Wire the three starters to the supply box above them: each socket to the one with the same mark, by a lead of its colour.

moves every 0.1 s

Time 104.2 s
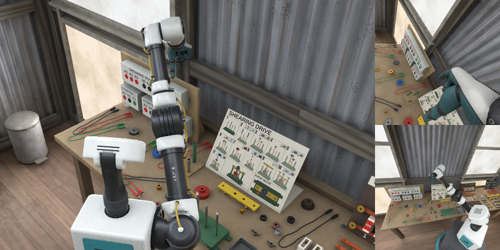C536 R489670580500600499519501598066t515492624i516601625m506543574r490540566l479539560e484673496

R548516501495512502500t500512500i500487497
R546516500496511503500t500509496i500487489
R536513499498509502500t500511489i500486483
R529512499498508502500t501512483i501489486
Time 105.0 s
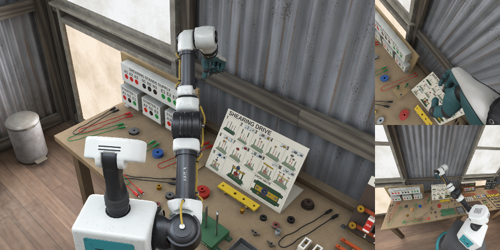C536 R520683580491599492545511589019t517523606i517570608m506543574r490540566l479539560e498681502

R529513498499507503500t500501499i501496499m500500498r500500498l500500499
R529513498500507502500i500499500m500500501r500500499l500499500
R527513497500507502500t501502500m500500501
R526514497500507502500t500501500i500499500m500500501l500500501
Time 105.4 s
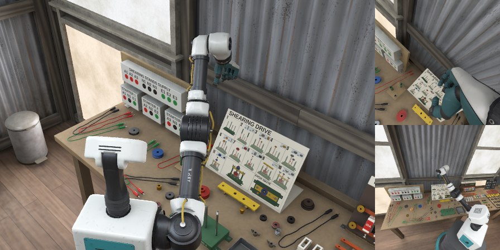C536 R533689580486599492553514584018t517523606i517569607m506543574r490540565l479539559e505687505

R527512496499508502500t500504499i501495498m500500498r500500499l500501498
R527513495500508502500t500501500i500499500m500500499r500500501l500501500
R527514494500507502500t500501501i499502501m500500501
R527516494500507502500t500500501r500500501
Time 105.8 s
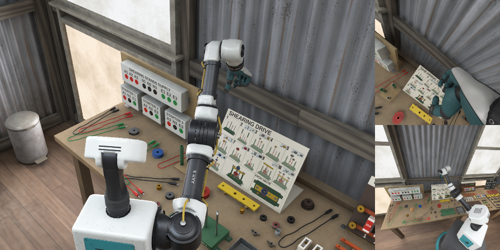C536 R544695579482598494561516578016t517525606i517568607m506543574r490540566l478540559e511693506

R527515494500507502500m500500501
R527515493501508502500l500499500
R527515492501508501500
R527515492501508501500
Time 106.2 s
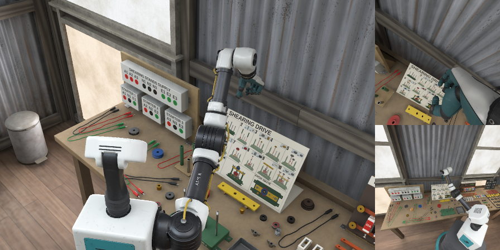C536 R556702576479598497569517571016t517525606i517569608m506543574r490540566l478539559e518700507

R526515492500507501500
R526515491500507501500
R525515490501507501500
R525515489501507501500
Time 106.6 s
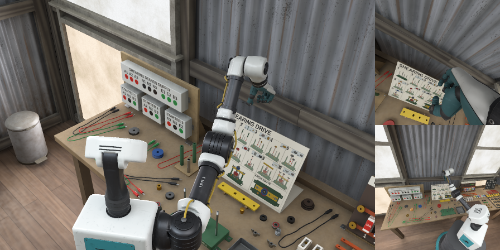C536 R565708574477597499574518565016t517525606i517569608m506543574r490540566l478539559e524706507

R525515489501508500500
R524514488501508500500
R524515487501507500500
R524514486501507499500
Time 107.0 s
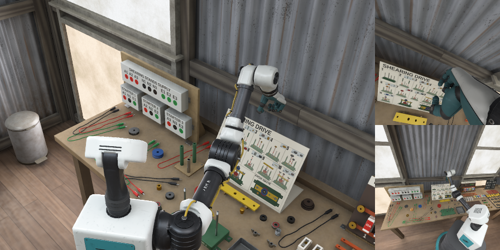C536 R576714570477597503581517557016t517525606i517569608m506543574r490540566l478539559e530714505

R524515487501508499500
R524514486501508499500
R524514485501508499500
R524514484502507498500
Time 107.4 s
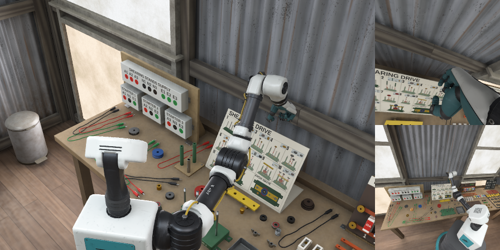C536 R588722564479597508587515546016t517525606i517569608m506543574r490540566l478539559e536721503

R523515484502507498500
R523514483501507498500
R522513483501507498500
R522512482501508497500
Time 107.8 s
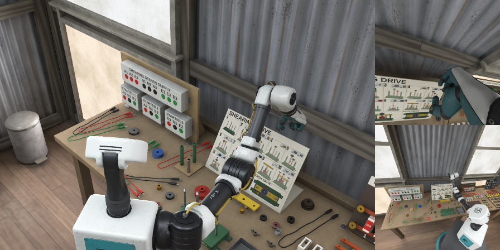C536 R598728558483598512592512538016t517525606i517569608m506543574r490540566l478539559e542729499

R521513482502508497500
R521513481502507497500
R521512481502507496500
R521512481501507496500
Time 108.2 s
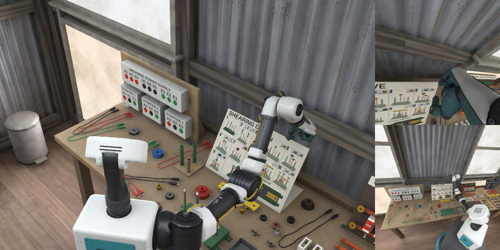C536 R607733551488598515595507529016t517525606i517569608m506543574r490540566l478539559e548738493

R520512481501507496500
R520513480502507495500
R520513479503507494500
R520513479503506494500
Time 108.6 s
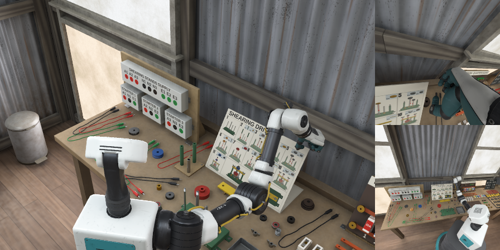C536 R617740543497598519598499519016t517525606i517569608m506543574r490540566l478539559e553746485

R520513480502506494500
R519515481503506494500
R517517483504506493500
R517518484504505493500
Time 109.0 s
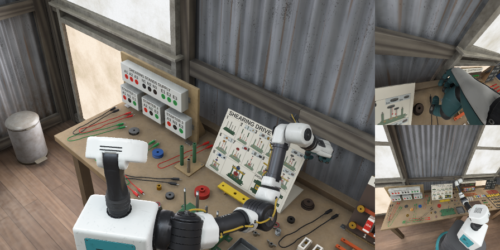C536 R625747536508597523599489510016t517525606i517569608m506543574r490540566l478539559e559754474

R517520485504505494500
R515522488504504496500
R512525492504503497500
R511527494505503498500
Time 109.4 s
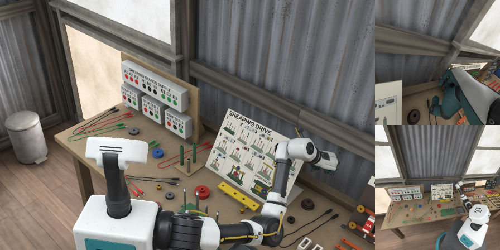C536 R632757532515595528599484504016t517525606i517569608m506543574r490540566l478539559e563760462

R510528495505503498500
R510529495505503500500
R508530496505503501500
R508530496505503502500
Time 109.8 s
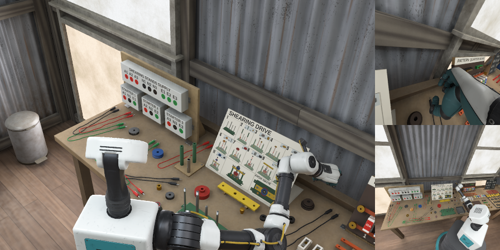C536 R636770531516593534599484499016t517525606i517569608m506543574r490540566l478539559e564763453

R507528496505503502500
R504518497
hold
hold
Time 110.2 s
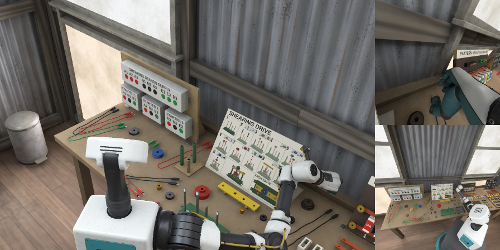C536 R638777530515592537599486496016t517525606i517569608m506543574r490540566l478539559e564765449

hold
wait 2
R498496499
hold
hold
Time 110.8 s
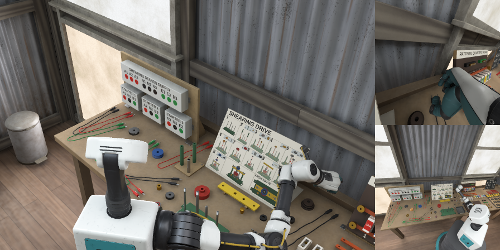C536 R638776531515592537599486496016t517525606i517569608m506543574r490540566l478539559e564765450

hold
R501510497502502501500
R504522495503503503500
R505529493504504504500
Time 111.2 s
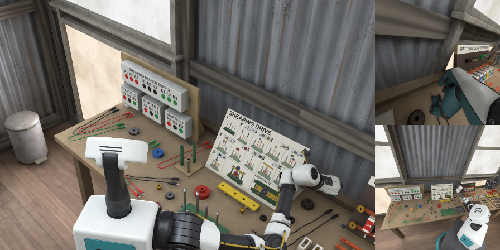C536 R639782530513591539599488493016t517525606i517569608m506543574r490540566l478539559e564766448

R506529493504504503500
R506535491505505504500
R506541489505506505500
R505539488505506505500
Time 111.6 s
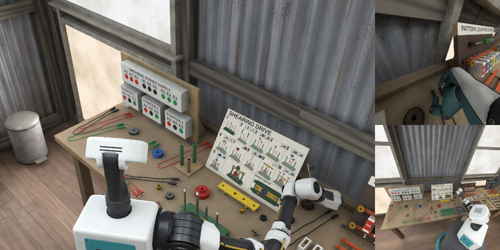C536 R642798526511589544599495485016t517525606i517569608m506543574r490540566l478539559e563769445

R504531489504505504500
R502520491503503503500
R500513493502502502500
R499505496
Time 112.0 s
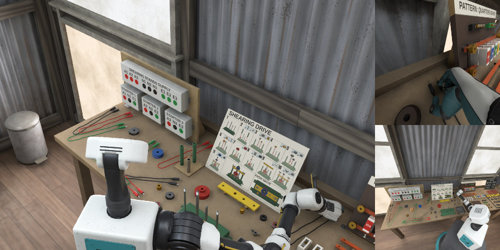C536 R643807523509588547598500481016t517525606i517569608m506543574r490540566l478539559e562771443

R499501498500501500500
R499498499
hold
hold
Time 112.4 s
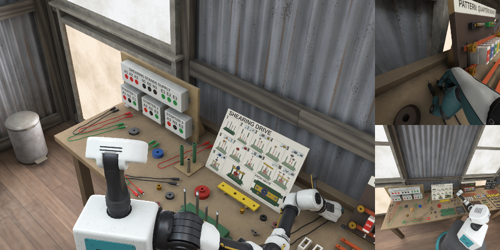C536 R643807523509588547598500480016t517525606i517569608m506543574r490540566l478539559e561771443

R504504504501502500500
R509510509501504500500
R509514512501504500500
R507513510500503499500
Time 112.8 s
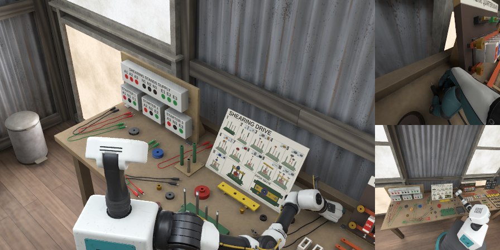C536 R647812527511587547597500476016t517525606i517569608m506543574r490540566l478539559e559772451

R504513506
R501512503
R499509500
R498509500t501505500i501495500
